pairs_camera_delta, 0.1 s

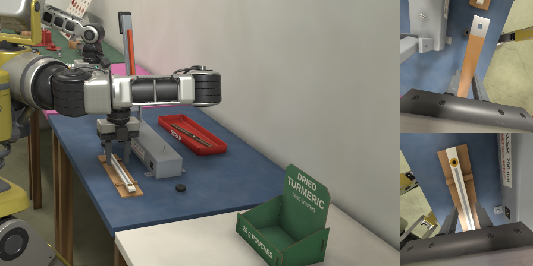R -236 77 1474, -7 93 35, 91 -8 40, 40. L -353 -118 1686, -8 94 34, -90 8 -42, 26. Base. Camera 640, 8 -94 -35

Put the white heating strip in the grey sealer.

R: position x=-1 y=+12 z=+3 | L: position x=+0 y=+0 z=+0 grip=-5 | base forward=+0 left=+0 turn_left=+0.0
